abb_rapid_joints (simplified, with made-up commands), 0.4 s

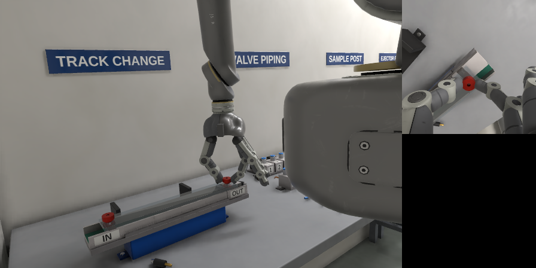R joints 19 43 -24 115 26 34 86, 433 -303 116, 0 0 -100, -95 -30 0, 18, tips 0 -22 175, 30 104 173, 0 19 177, -30 101 174. Torso joints 898. Base. Camera 111 346 361, 51 -84 -17, -86 -51 -7
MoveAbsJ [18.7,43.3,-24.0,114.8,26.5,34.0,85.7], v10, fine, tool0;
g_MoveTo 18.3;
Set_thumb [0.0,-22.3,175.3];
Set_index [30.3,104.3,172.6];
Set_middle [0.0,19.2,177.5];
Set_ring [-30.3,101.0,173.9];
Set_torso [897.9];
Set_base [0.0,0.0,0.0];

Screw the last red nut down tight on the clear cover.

MoveAbsJ [8.6,47.6,-36.3,114.9,40.0,40.3,122.5], v150, fine, tool0;
g_MoveTo 3.5;
Set_thumb [0.0,-13.3,172.3];
Set_index [30.3,108.2,169.7];
Set_middle [0.0,6.3,172.5];
Set_ring [-30.3,99.0,175.0];
Set_torso [899.1];
